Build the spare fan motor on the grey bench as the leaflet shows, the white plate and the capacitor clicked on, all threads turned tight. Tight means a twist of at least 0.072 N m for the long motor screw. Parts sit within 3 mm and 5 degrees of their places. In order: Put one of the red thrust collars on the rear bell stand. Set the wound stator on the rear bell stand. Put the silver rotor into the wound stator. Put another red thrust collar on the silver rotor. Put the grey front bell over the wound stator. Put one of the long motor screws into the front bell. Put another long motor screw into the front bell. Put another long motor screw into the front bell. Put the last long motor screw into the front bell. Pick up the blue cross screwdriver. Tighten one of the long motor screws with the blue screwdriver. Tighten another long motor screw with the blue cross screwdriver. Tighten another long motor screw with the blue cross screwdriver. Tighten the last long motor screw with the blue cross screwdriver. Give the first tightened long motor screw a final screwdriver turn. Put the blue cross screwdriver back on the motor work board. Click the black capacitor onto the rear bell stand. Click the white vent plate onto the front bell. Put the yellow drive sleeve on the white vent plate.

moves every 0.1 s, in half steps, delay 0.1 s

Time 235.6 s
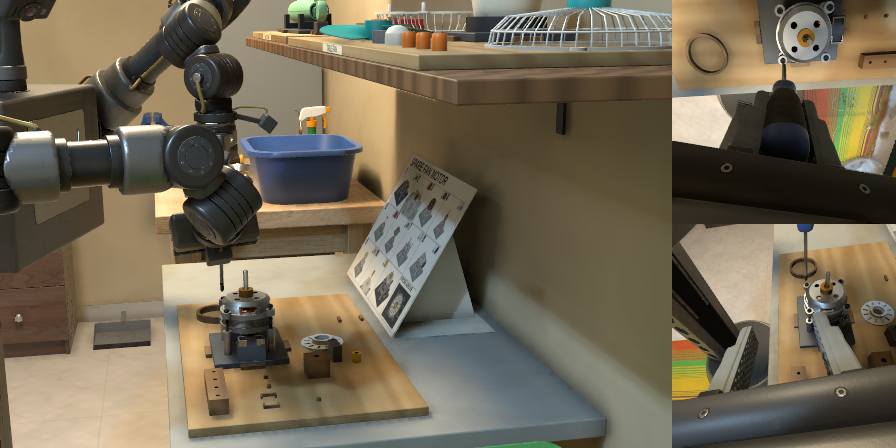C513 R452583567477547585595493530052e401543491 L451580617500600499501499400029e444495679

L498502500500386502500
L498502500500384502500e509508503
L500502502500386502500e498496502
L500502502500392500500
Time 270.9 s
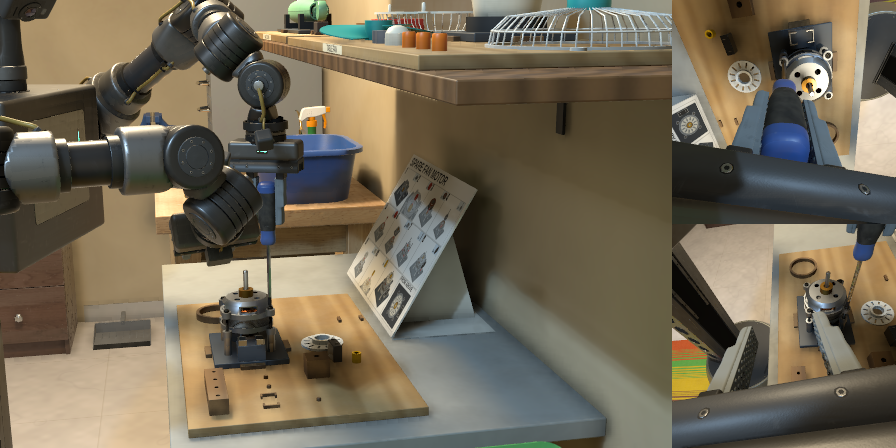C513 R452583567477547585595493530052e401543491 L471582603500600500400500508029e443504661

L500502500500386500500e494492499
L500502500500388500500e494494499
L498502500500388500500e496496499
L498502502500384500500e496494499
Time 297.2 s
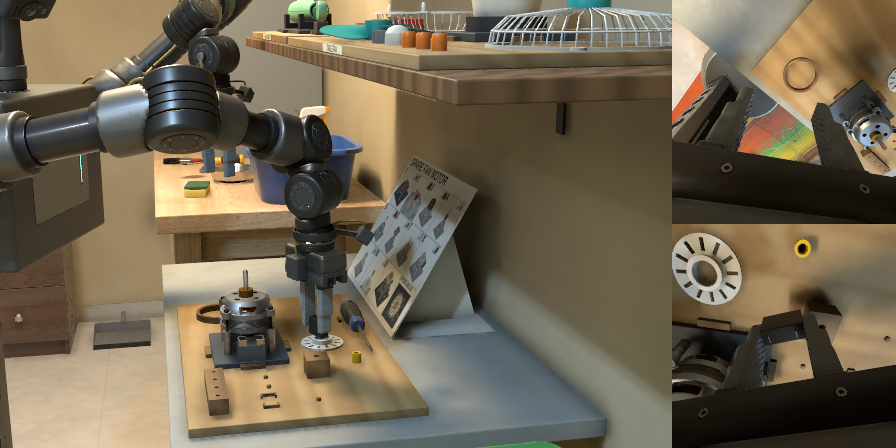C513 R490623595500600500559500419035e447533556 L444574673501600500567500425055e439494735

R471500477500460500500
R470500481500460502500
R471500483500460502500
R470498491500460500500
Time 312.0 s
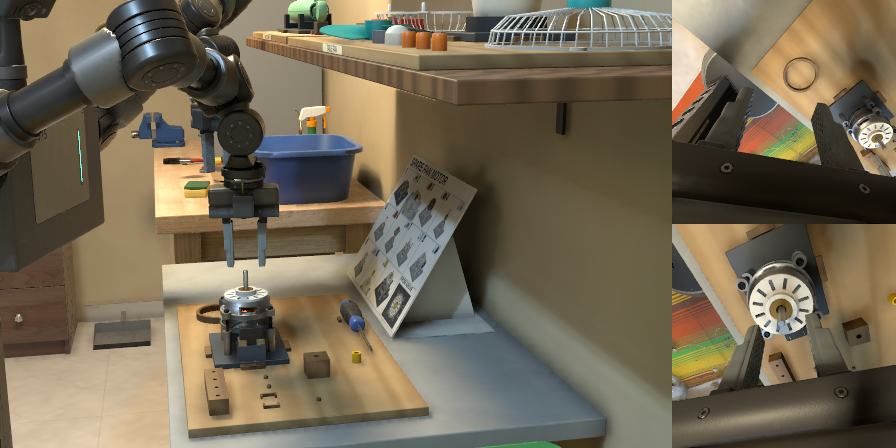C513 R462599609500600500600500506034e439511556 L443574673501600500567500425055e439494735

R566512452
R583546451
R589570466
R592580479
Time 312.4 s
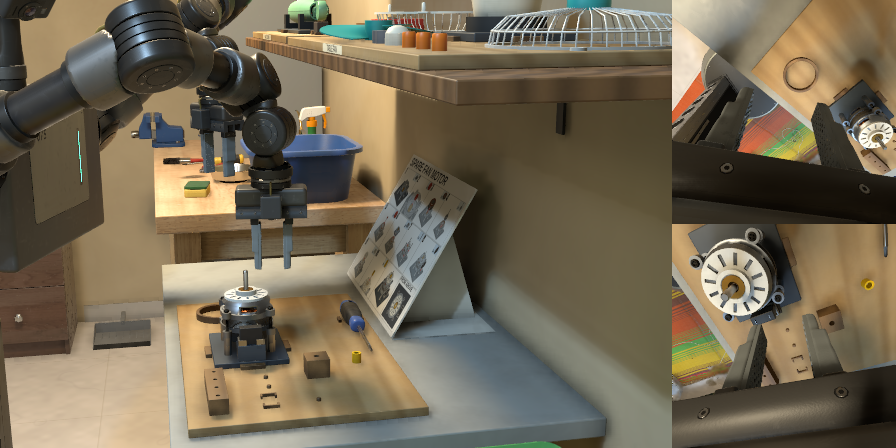C513 R475601601500600500600500506034e439512554 L444574673501600500567500425055e439494735

R593584487
R594586489
R593584487
R587580488
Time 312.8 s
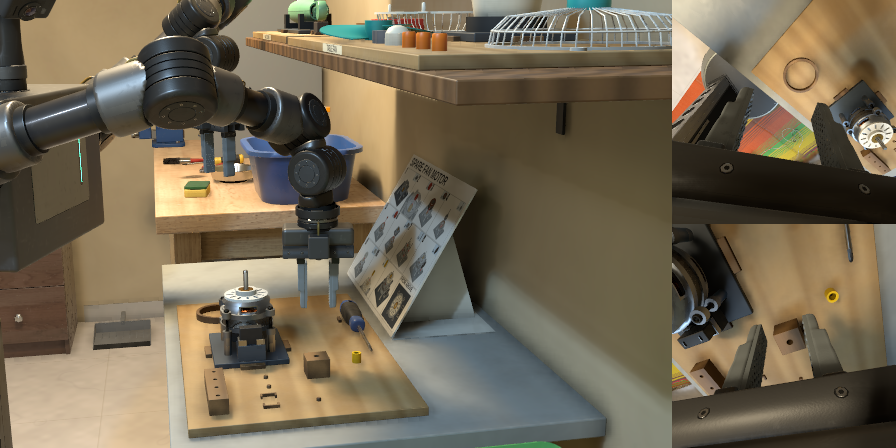C513 R493617598499600500600501506034e445525562 L443574673501600500567500425055e439494735

R570564492
R546544498500498498500
R524522500
R508510501
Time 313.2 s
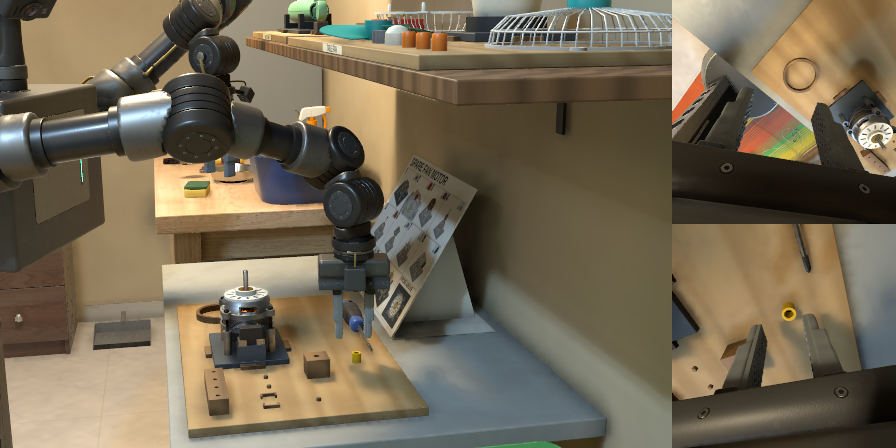C513 R506628596499600500600501506034e450538573 L444574673501600500567500425055e439494735

hold
hold
hold
R502510500
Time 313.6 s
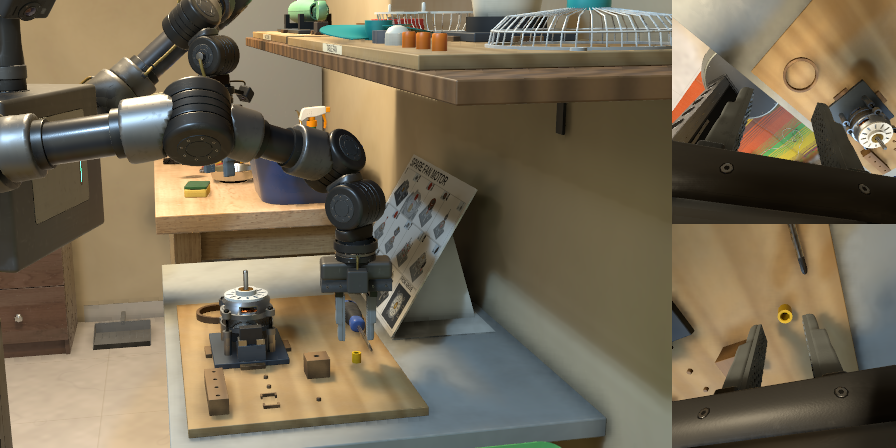C513 R506628596500600500600500506034e450539574 L443574673501600500567500425055e439494735

R500520500
R500534500e504526499
R502542500e505536503
R502542500
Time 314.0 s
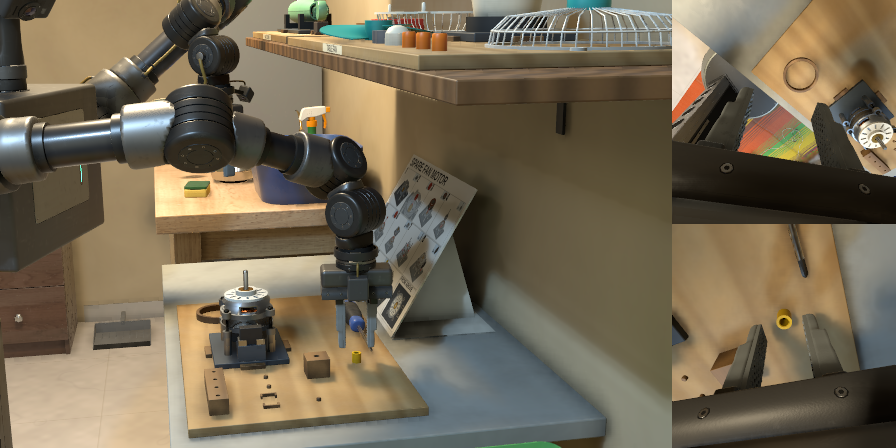C513 R506632597500600500600500506034e450542574 L443574673501600500567500425055e439494735

R500530502500502500500
R500516502
hold
hold
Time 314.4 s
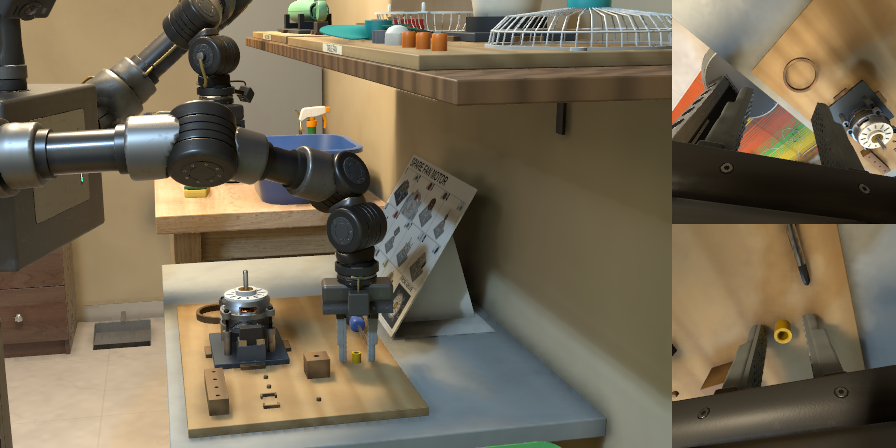C513 R506637597500600500600500505034e451548575 L444574673501600500567500425055e439494735

R500502500500500500465
hold
hold
hold
hold
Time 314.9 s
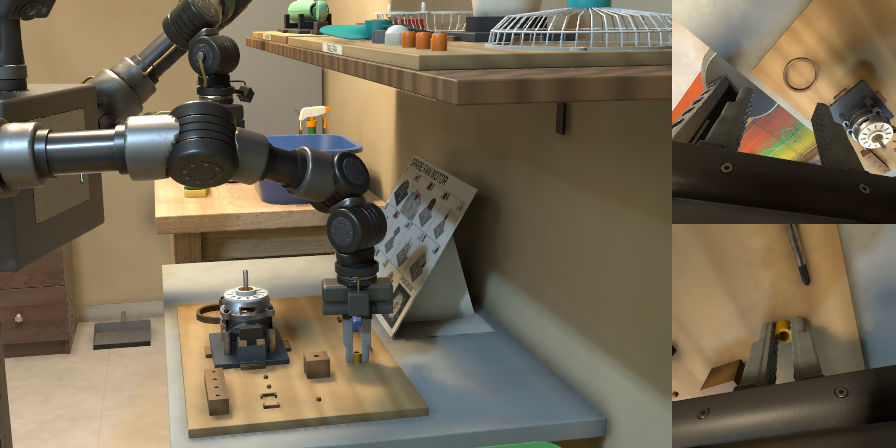C513 R506637597500600500600500505013e451548575 L444574673501600500567500425055e439494735

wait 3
R498484500
R492464501
R471440507
R446428516
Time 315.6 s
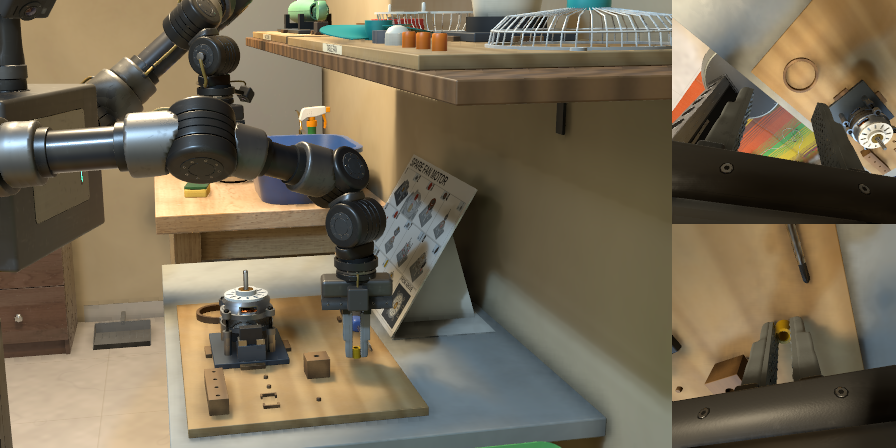C513 R506634597500600500600500505013e450545574 L444574673501600500567500425055e439494735

R423422522
R409426526
R403430527
R402430530500498502500e471426463
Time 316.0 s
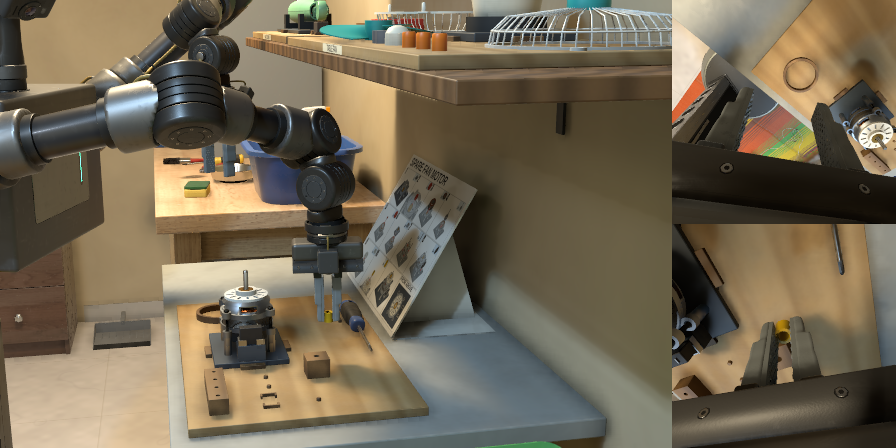C513 R493619601501600500600499505013e447531563 L443574673501600500567500425055e440494735

R402430530e467418475
R400432530e466422482
R403440527
R415452523
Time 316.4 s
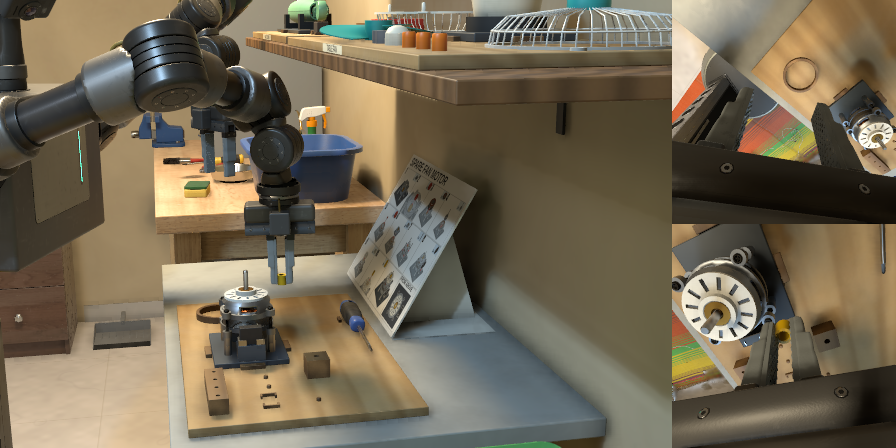C513 R474605606501600500600499506013e442517557 L444574673500600500567500425055e440494735

R442474515
R467494508
R489506504
hold
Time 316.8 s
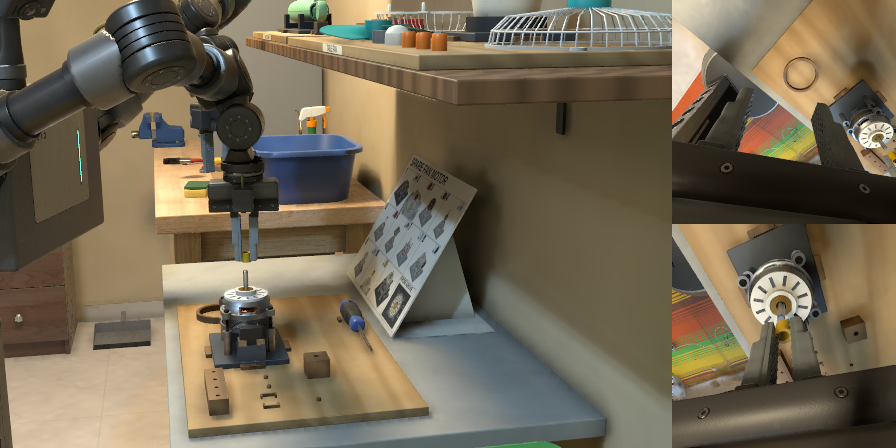C513 R461599610500600500600500506013e439512555 L443574673501600500567500425055e440494735

hold
hold
R498504500
R498508500
R500512502
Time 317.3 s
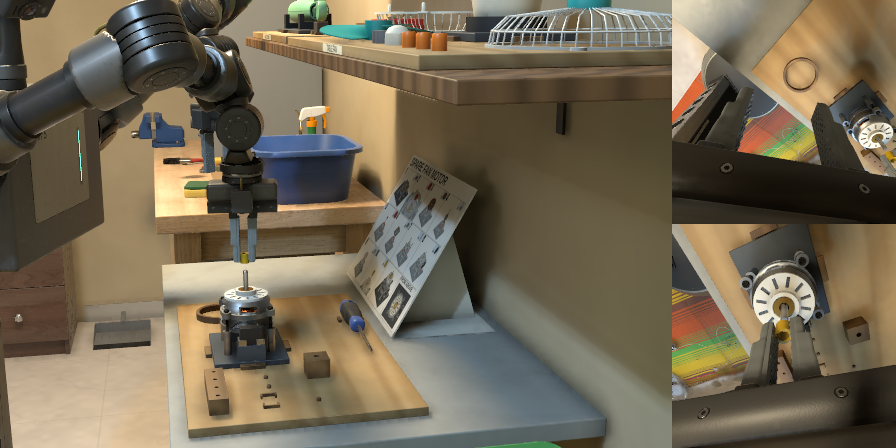C513 R461599610500600500600500506013e439513555 L443574673501600500567500425055e440494735

R500514502
R500514500
R500514500
R500512500
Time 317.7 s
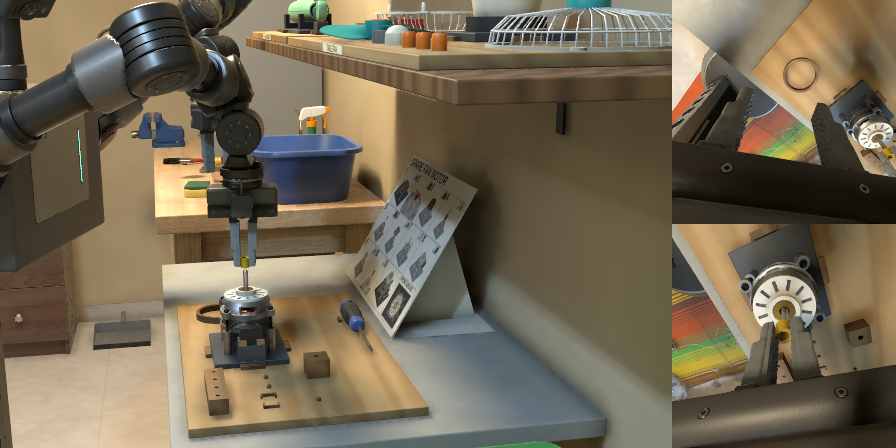C513 R461601610500600500600500506013e440514555 L444574673501600500567500425055e440494735

R500512500
R500512500
R500514500
R500514500
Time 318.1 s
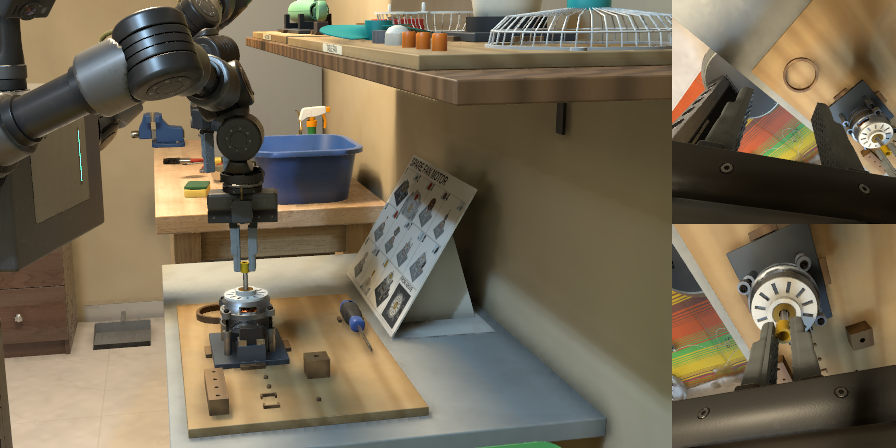C513 R461603610500600500600500506013e441515556 L443574673501600500567500425055e440494735

R498514500
R498514500
R500514500
R500514500
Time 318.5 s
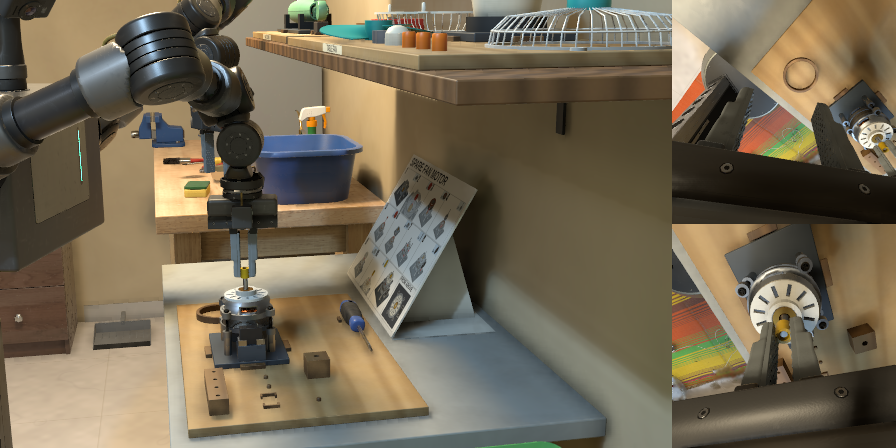C513 R461606610500600500600500506013e441517556 L443574673501600500567500425055e440494735

R500514500
R500514500
R500514500
R500514500
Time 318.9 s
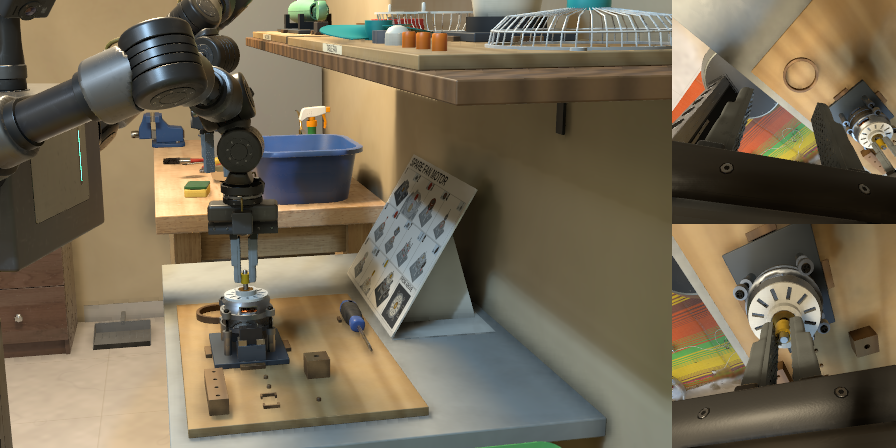C513 R461608610500600500600500506013e442519556 L443574673501600500567500425055e440494735

R498514500
R500512500
R500508500
hold
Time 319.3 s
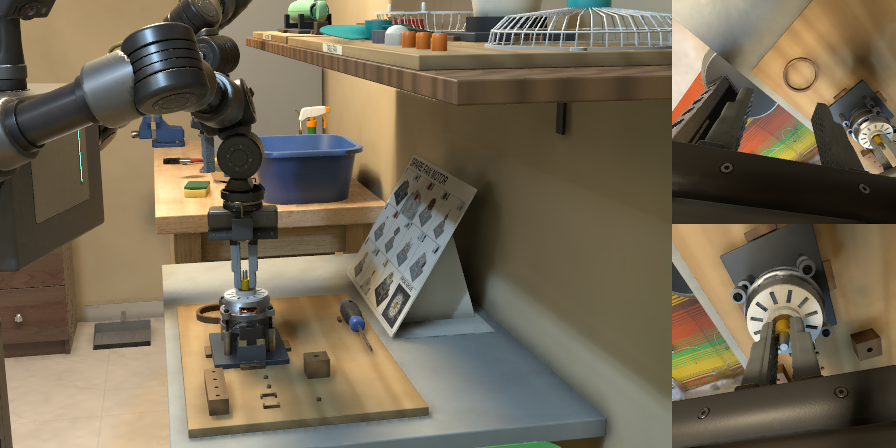C513 R461610610500600500600500506013e443520556 L444574673501600500567500425055e440494735

hold
hold
R500502500
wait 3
R500502500500500500511
hold
hold
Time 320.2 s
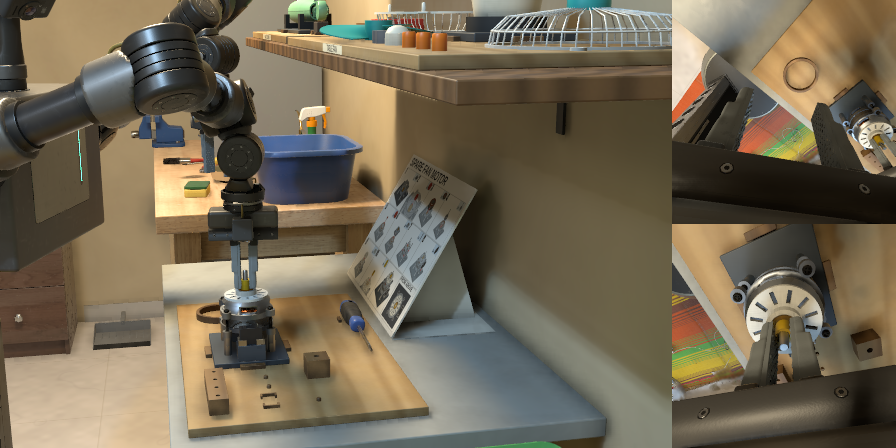C513 R461610610500600500600500506013e443520556 L443574673501600500567500425055e440494735

hold
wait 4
R500488500
R499472496
R499454482
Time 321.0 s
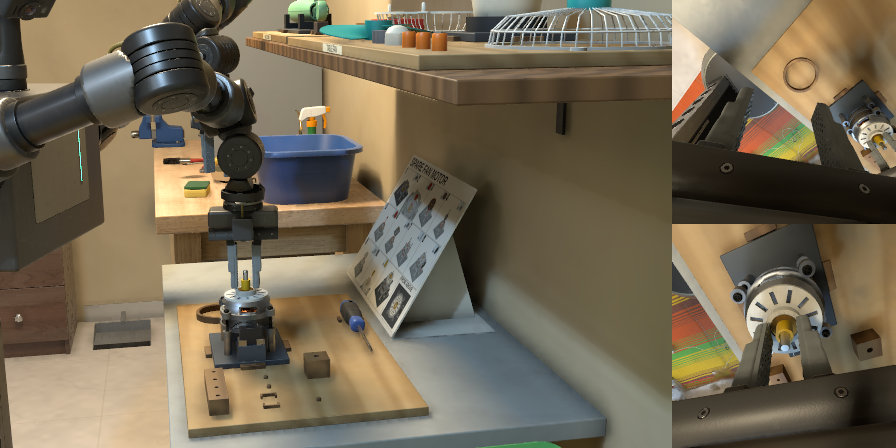C513 R461610610500600500600500506024e443520556 L444574673501600500567500425055e440494735

R497448462500500500540
R498460429500500500540
R497480401500500500540e454458423
R495496383500500500532e448466414
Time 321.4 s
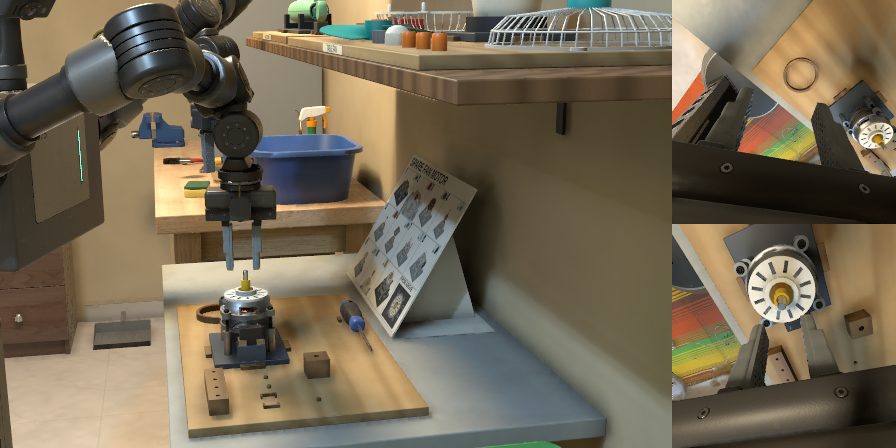C513 R461600603500600500600500506038e438514549 L443574673501600500567500425055e440494735

R495500379e447480410
R495502379e449498408
R495502379e446500412
R494502377
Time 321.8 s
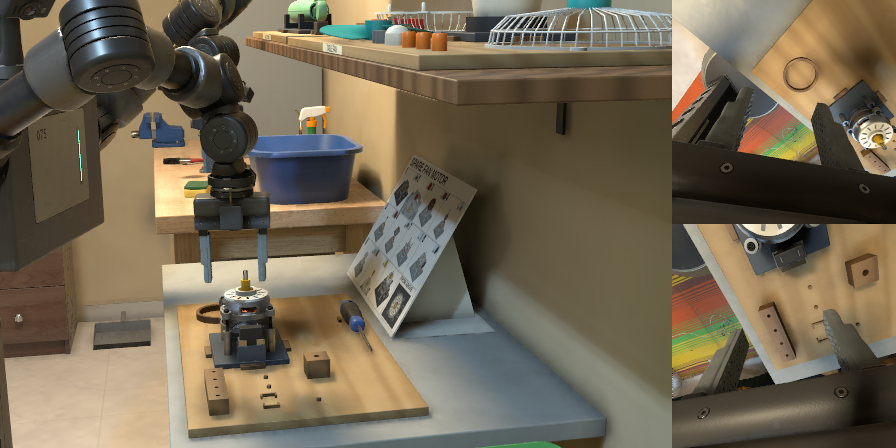C513 R460599580500600500600500506070e429511531 L443574673501600500567500425055e440494735

R495502379
R495504381
R496502389
R497502415
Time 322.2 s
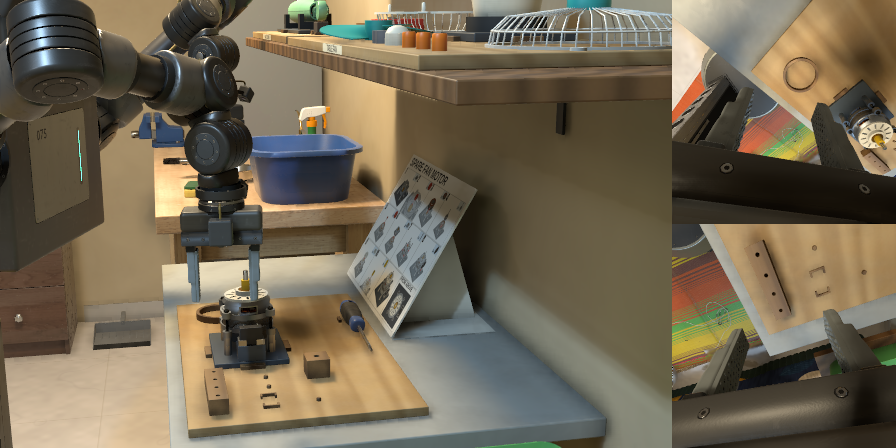C513 R459600556500600501600500506070e418513514 L443574673501600500567500425055e440494735

R498502443
R500502476
R501502492
hold
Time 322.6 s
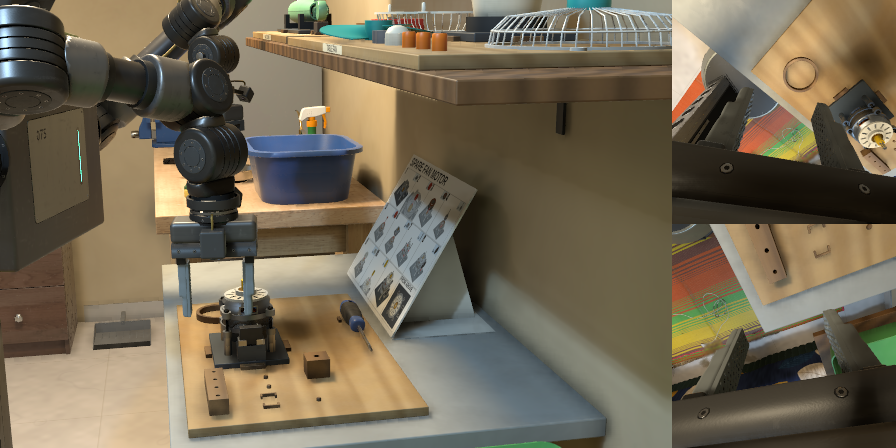C513 R459600544500600501600500507070e412515508 L443574673501600500567500425055e440494735

hold
R500502500
hold
hold
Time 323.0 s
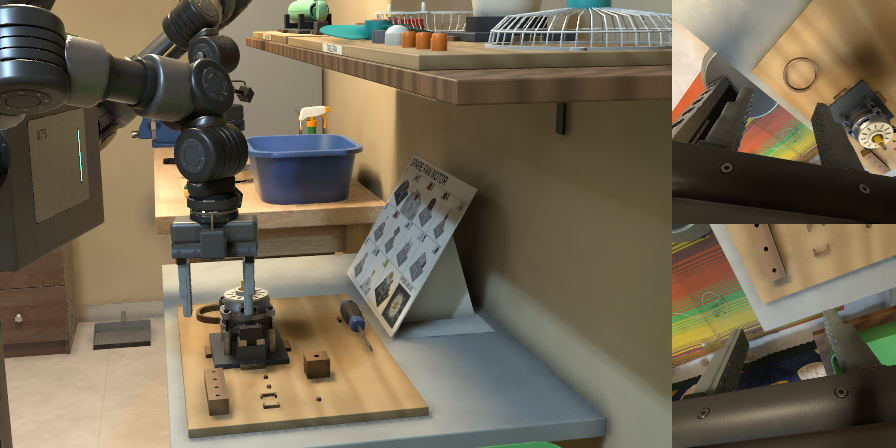C513 R459600543500600500600500506070e412515508 L443574673501600500567500425055e440494735

hold
hold
hold
hold
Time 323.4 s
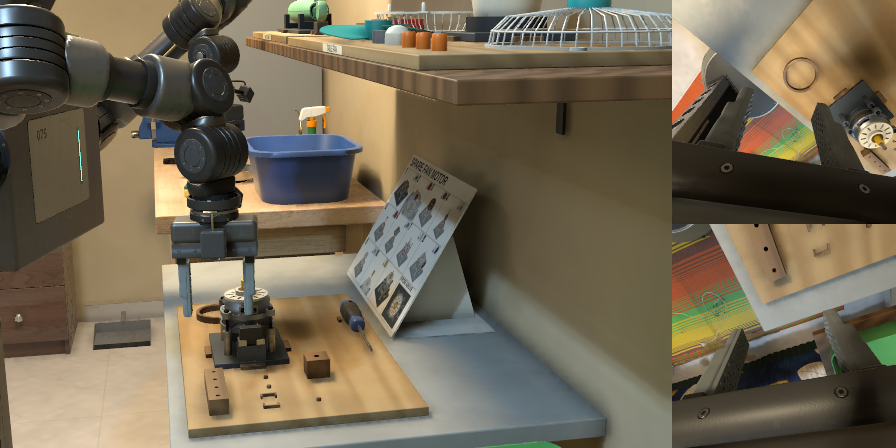C513 R459600544500600500600500506070e412515508 L443574673501600500567500425055e440494735

done
